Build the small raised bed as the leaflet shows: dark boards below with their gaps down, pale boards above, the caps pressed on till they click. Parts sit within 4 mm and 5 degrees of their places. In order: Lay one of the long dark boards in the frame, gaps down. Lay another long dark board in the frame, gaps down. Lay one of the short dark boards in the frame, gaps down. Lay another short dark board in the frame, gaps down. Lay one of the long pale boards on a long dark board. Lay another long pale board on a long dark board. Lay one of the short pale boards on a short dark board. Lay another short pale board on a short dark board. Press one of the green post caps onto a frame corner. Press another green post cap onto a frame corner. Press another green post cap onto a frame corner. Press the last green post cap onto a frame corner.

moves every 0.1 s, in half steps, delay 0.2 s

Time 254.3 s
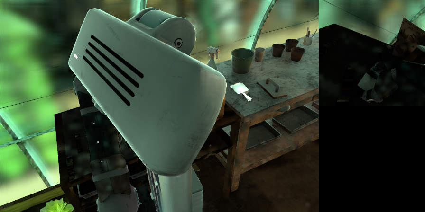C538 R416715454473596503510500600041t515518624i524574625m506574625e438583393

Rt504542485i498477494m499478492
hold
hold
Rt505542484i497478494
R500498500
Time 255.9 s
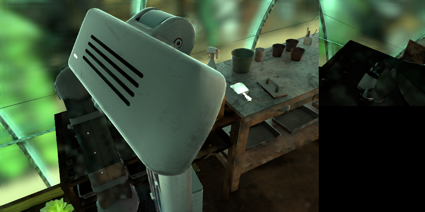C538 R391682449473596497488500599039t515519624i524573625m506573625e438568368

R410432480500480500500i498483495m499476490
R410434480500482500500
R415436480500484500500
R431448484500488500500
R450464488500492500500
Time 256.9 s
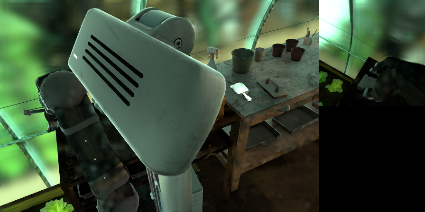C538 R362660442475596491468500595037t515520624i524570625m506574626e435566360

hold
hold
B499500500
B495500500
B490500500
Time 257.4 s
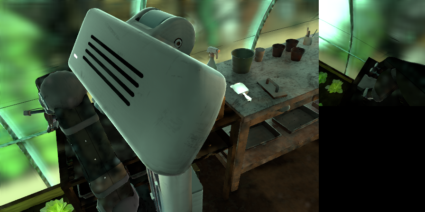C538 R362660442474596492468500595038t515519624i523570625m506574626e435566360

B485500500
B479500500
B474500500
B469500500
Rt501529492 B464500500
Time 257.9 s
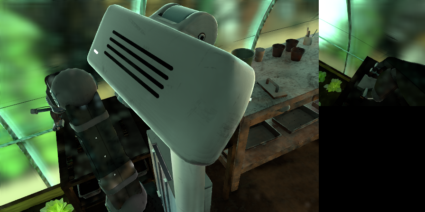C538 R372660445474596492468500595038t515519624i523570625m506574626e444566363

B460500500
B455500500
B451500500
B447500500
B443500500
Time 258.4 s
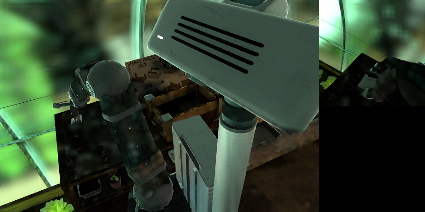C538 R391660452474596492468500595038t514519624i523570625m506574626e465566370

B439500500
B437500500
B434500500
B431500500
B429500500
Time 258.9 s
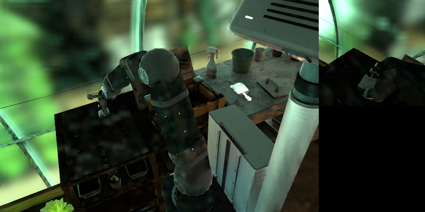C538 R423660462474596492468500595038t514519624i523570625m506574626e496566380

B427500500
B426500500
B425500500
B424500500
B424500500
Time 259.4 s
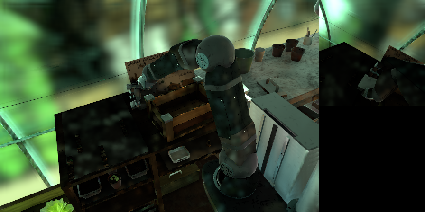C538 R460660474474596492468500595038t514519624i523570625m506574626e533566392

B424500500
B424500500
B425500500
B427500500
B429500500
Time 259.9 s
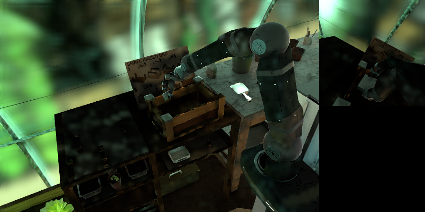C538 R499660487474596492468500595038t514519624i523570625m506574626e572566405

B431500500
B433500500
B435500500
B438500500
B442500500
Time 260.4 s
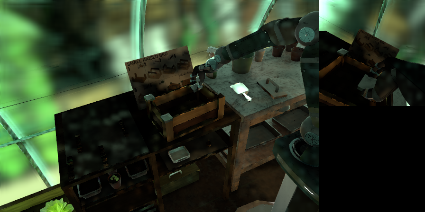C538 R534660498474596492468500595038t514519624i523570625m506574626e607566416

B446500500
B450500500
B453500500
B457500500
B463500500
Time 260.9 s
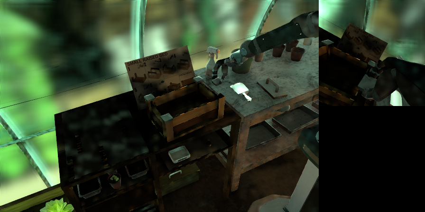C538 R563660508474596492468500595038t514519624i523570625m506574626e634566425

B468500500
B472500500
B477500500
B483500500
B488500500
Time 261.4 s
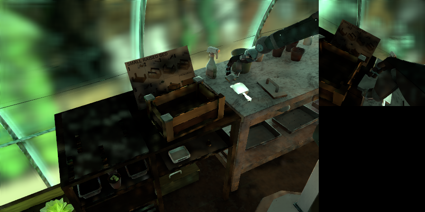C538 R578660512474596492468500595038t514519624i523570625m506574626e650566430

B493500500
hold
hold
hold
R486508492502498503500
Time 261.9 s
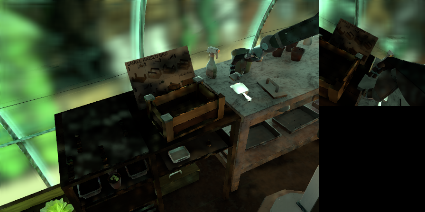C538 R580660513474596492468500595038t514519624i523570625m506574626e653566431

R471518483504496507500
R450534472506494513500t501529492m500481492
R436544464508494516500
R432550462506494517500t501531491m500480492
R435552463506494517500t502535489i499487497m500478491
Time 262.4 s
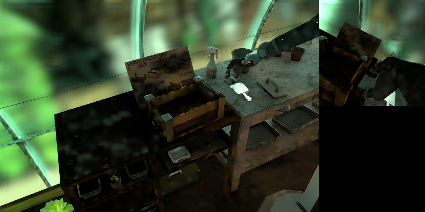C538 R570666508467594495465493593038t514519624i523570625m506574626e649567433

R453548473503496512500t504539487i498485496m500476490
R473538484502498508500t504541485i498484495m499475489
R490520492t504538487i498485496m499477490
R497506495t503531491i498489497m499480492
R498500497500500500500t504529492i498490497m499481492
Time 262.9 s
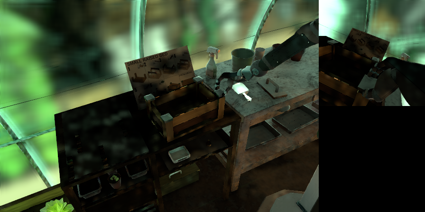C538 R559676502458591496463487592037t513519624i524569625m507574626e641572437

hold
hold
hold
hold
R489490497498500501500
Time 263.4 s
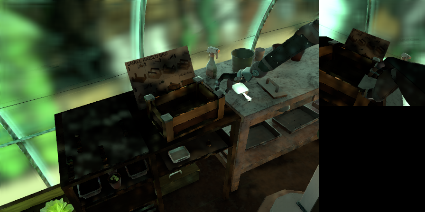C538 R559676502458591496463487592038t514519624i523570625m506574626e641572437

R472480493497498502500
R450470488496498505500
R434464484493498507500
R425460481491498508500t503531491i499489497m500480492
R421458478491498508500t503535489i499487497m500479491
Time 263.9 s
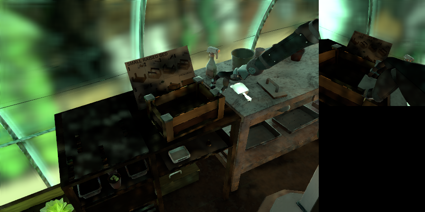C538 R550671500455589492462489592038t514519624i523570625m506574626e639572435

R421460478491498508500t504539486i499485496m500477490
R426464480493498507500t504541485i498484495m500476489
R443472484494498506500
R462480488496500505500
R480488494t504538487i498485496m498477490
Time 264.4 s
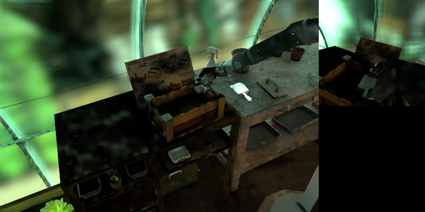C538 R530660494450585485461494592037t514519624i524569625m507574625e633574435

R493496497t503531491i498489497m498481492
Rt503529492i498490498
hold
Ri499490497 B499500500
B492500500
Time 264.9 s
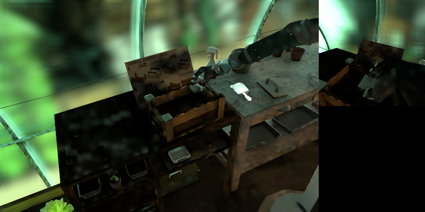C538 R528659493449585484461494592038t514519624i523570625m506574625e632575434

R500500500 B478500500
B463500500
B452500500
B444500500
B441500500
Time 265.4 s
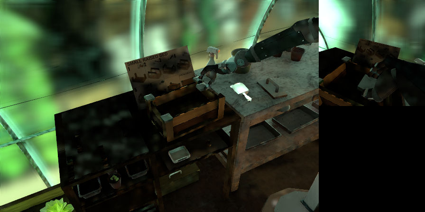C538 R541660498449585484461494592038t514519624i523570625m506574625e646575439

B443500500
B450500501
B460500501
B474500500
B488500500
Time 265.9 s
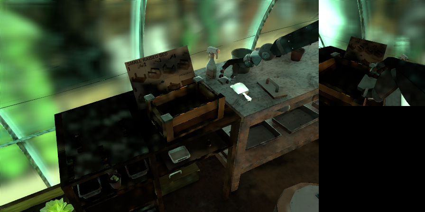C538 R568659506449585484461494592038t514519624i523570625m506574625e672575447

hold
hold
hold
hold
hold
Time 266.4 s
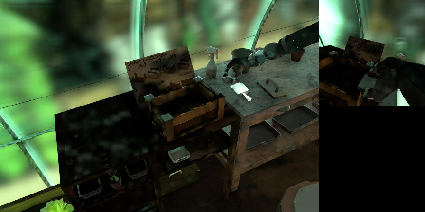C538 R570660507449585484461494592038t514519624i523570625m506574625e675575448

hold
R487514494500498500500
R472532489500496500500
R455556483500494500500
R450568479500492500500
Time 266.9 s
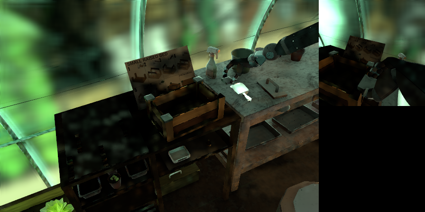C538 R568663506450585483459494591038t514519624i523570625m506574625e672576449

R462562484t502531491i499489497m500480492
R478546490t503535489i498486497m500478491
R492526495501498502500i498487496m500479491
Rt502529492i499490497m500481492
R502500499500500500500
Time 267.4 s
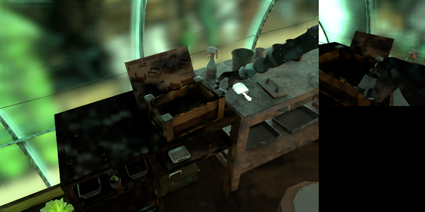C538 R559677503450585481455494589038t514519624i523570625m506574625e663584452

hold
R500500500
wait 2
R502506499503498501500
R502514499504496500500
R502520499
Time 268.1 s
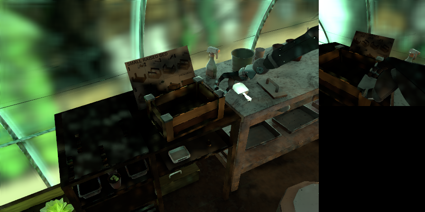C538 R559677503450585481455494589038t514519624i524570624m506574625e663584452

R500520500
R500518500
R500516500
R500514500
R500518500498502501500t503533490i498488497m499479492
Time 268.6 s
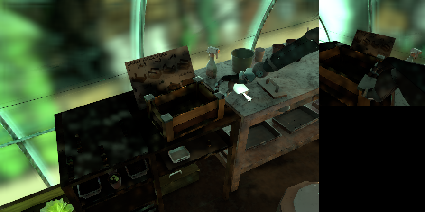C538 R560681502451585482454492589038t514519624i524569624m506574625e661586453

Rt503537488i498485497m499477491
Rt504541485i498483495m499476489
Rm499475489
hold
Rt503531491i498487497m500481493
R498510501t501511498i499496499m500493498
R498506501t500499500i500501500m500501500
R498504501t500497500i500503500m500503500
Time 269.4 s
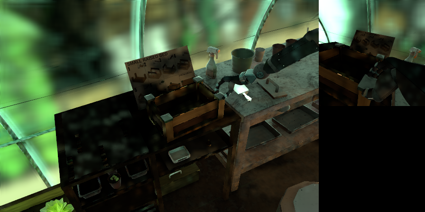C538 R560682502449584482455492589038t514519624i524570625m507574625e661586453

R498496501t500495500i500506500m500505500
R498478501t501487500i500517501m500514500
R503458498t501489500i500516501m500510500
R525440487t501494500i500509500m500505500
R548430475
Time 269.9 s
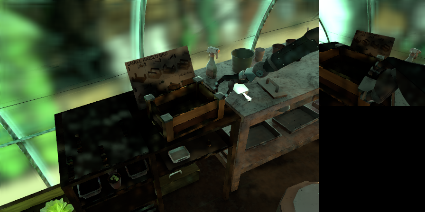C538 R560677502450585482455492589063t515507624i524585626m506587626e663584452

R565430465t500501500
R574438459
R578444459
R574450459499500498500
R559462466
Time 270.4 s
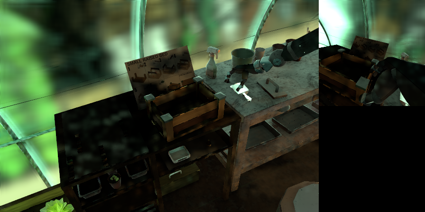C538 R579659493449585483456492589065t515507624i524586625m506587626e681570442

R542474477499500498500
R520488487
hold
hold
hold
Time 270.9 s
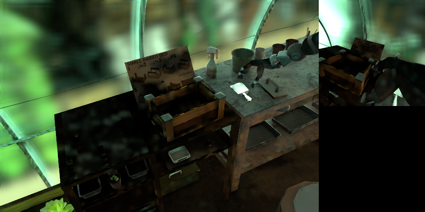C538 R587654489450585483456492589065t515507624i524586625m506587626e691565436

hold
hold
hold
hold
hold
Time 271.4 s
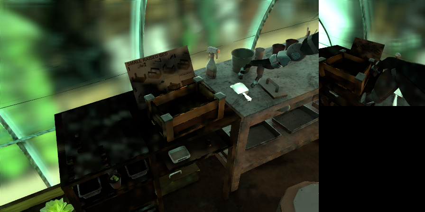C538 R586654489450585482456492589065t515507624i524586625m506587626e691565436

hold
hold
hold
